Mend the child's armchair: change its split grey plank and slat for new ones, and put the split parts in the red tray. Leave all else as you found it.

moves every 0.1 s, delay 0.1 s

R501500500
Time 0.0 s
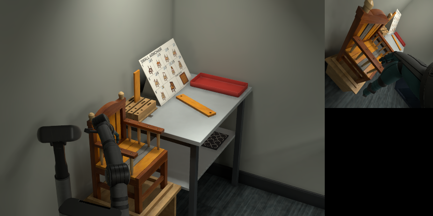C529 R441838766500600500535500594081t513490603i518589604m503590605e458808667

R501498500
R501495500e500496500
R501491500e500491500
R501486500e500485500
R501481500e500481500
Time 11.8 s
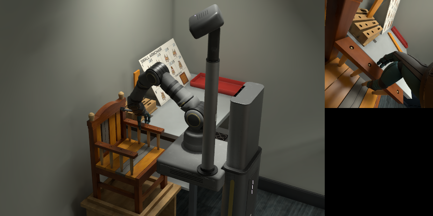C529 R475861856500600500549500587055t513506604i518573605m503573605e495755789

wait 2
Rt500504500i500498500m500497500
Rt500506500i500496500m500495500
Ri500496500m500495500
Rt500505500i500496500m500495500
Rt500504500i500495500m500495500
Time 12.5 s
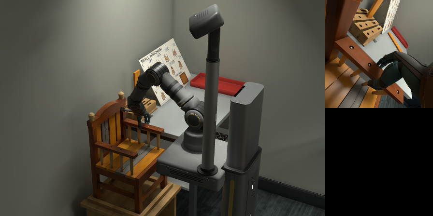C529 R475861856500600500549500587047t513510604i518570605m504569605e495755789

Rt500504500i500495500m500495500
Rt500504500i500495500m500495500
Rt500504500i500495500m500495500
Rt500504500i500495500m500495500
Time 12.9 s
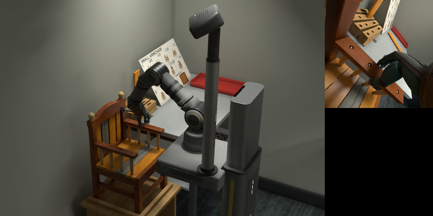C529 R475861856500600500549500587037t513515604i518564606m504563605e495755789

Rt500499500i500494500m500500499
R500500500t499500500i500499500m500499500
Rt500505499i500497499m500498499
Rt501512498i500495498m500496499
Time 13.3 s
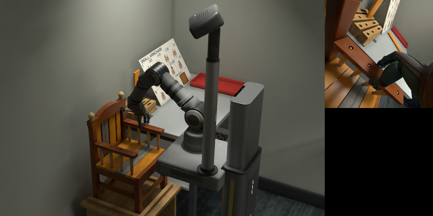C529 R475861856500600500549500587035t513514605i518560606m504561605e495755789

Rt501515497i500493498m500495498
Rt501513498m500495499
hold
R500499501e503498503
R500495501
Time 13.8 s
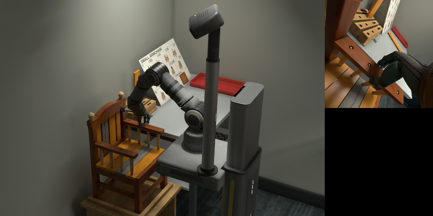C529 R475861856500600500549500587032t513516604i518560605m503561605e495756789

R500491501
R500487500
R500486500
R500482500
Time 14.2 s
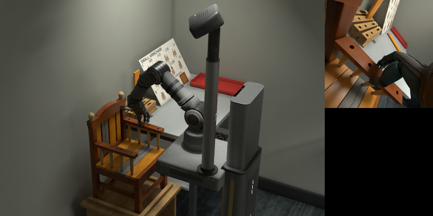C529 R475859856500600500549500587032t513516604i518560605m503560605e497754790

R500480500
R500484500
hold
hold
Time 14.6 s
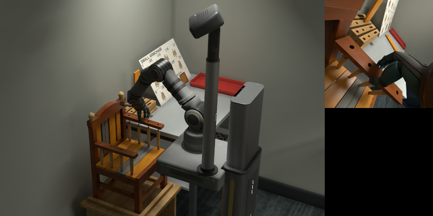C529 R475852856500600500549500587032t513516604i518560605m503560605e499750788

R500499501
hold
R502499501
R513500505500499500500
R526500510
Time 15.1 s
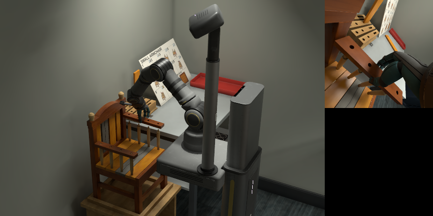C529 R475852856500600500549500587032t513516604i518560605m503560605e500750788

R542501517499498500500
R552502522
R560506524
R560512524499501499500
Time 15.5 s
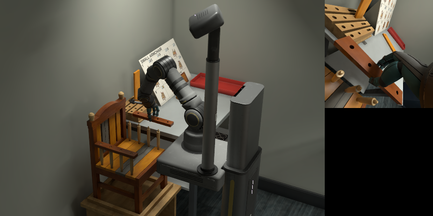C529 R490853862500600499547501588032t513516604i518560605m503560605e503748790

R552523521498501499500
R540534517498502499500
R523539510499501499500
R510537504e486529514
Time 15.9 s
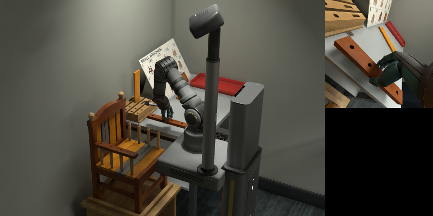C529 R507862869501600497548502588032t513516604i518560605m503560605e505751797

R502529501e488523508
R500521500500500500500e491517505
R500512500
hold
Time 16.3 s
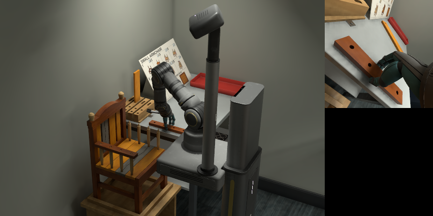C529 R509872870502600497548502587032t513516604i518560605m503560605e501760801

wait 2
Rt501506499i500497499m500497499
R500500500t499500500i500499500m500499500
R500499500t500499500i500501500m500501500
R499497500t500498500i500502500m500502500
R499487500t500498500i500502500m500503500
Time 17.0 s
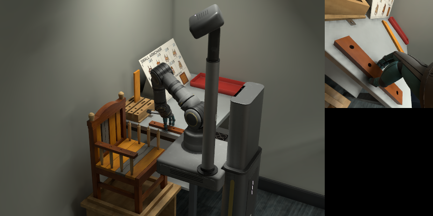C529 R509872870502600497548502587035t513514604i518561605m503561605e500761801

R498474499t500497500i500503500m500503500
R492462493t500492500i500508500m500509500
R483457484501500501500t500492500i500510500m500510500
R470461471501501501500i500509500
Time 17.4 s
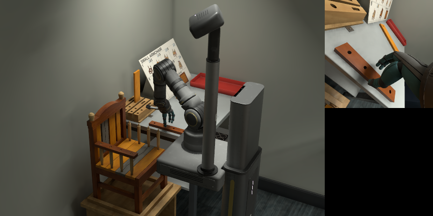C529 R507863868501600497548502588045t513510604i518567605m503568606e503755799

R459468461501502501500
R452478454500503500500e500481470
R450484450500503500500e498487473
R451489449500503500500
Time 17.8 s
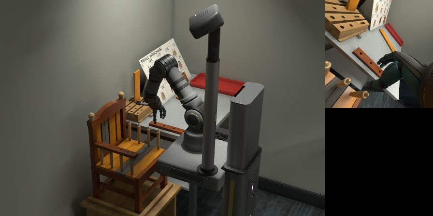C529 R493852855500600499550501586056t513505604i518574605m503573605e505745788

R451492448
R451495448
R450497447
R451499447500500500500
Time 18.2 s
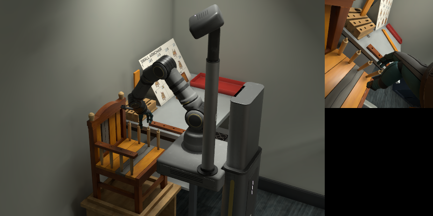C529 R476849836500600499552501585056t513505604i518574605m503573605e503743779

R452500446500499500500
R453502446
R453503447500498500500
R455504450500497500500
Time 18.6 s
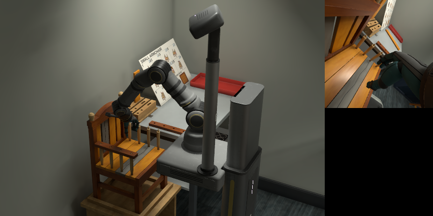C529 R459849817500600500551500586056t513505604i518574605m503573605e498745771

R460504454e484514487
R468503462500498501500e487512491
R476502471500498501500
R486501484
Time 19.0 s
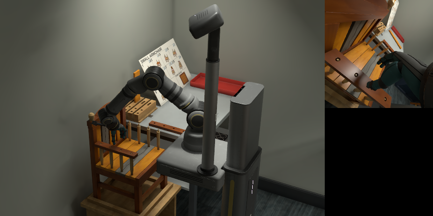C529 R445851801500600500549500587056t513505604i518574605m503573605e492750766

hold
hold
R500500501
hold
R500501501i500499500
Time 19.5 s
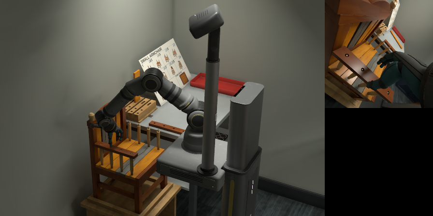C529 R442851798500600500548500588056t513505604i518574605m503573605e490751765

R501507501
R501515501t500501500
R501519501499501499500
R500519501
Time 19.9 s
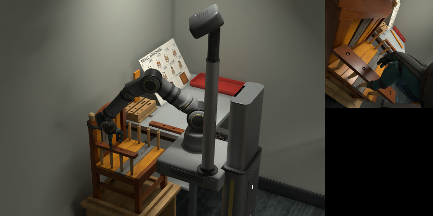C529 R443854798500600500548500588055t513505604i518573605m503573605e489753765

R501517501
R500515500
R500510500
hold
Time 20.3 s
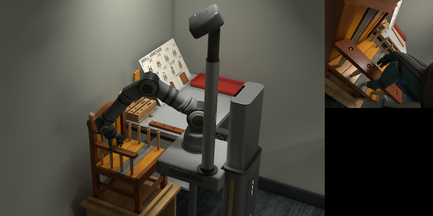C529 R443860798501600499549500587055t513506604i518573605m503573605e486757765

hold
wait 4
R500499502
hold
hold
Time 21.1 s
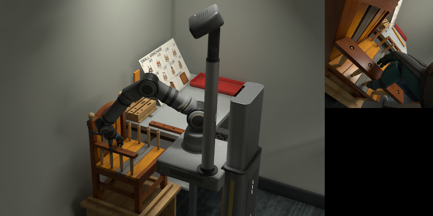C529 R443861798500600499549500587055t513506604i518573605m503573605e486758765

hold
R501500500t500503500i500496500m500497500
R502500499501499501500t500505500i500494500m500495500
Rt500505500m500495500
Rt500505500i500495500m500495500
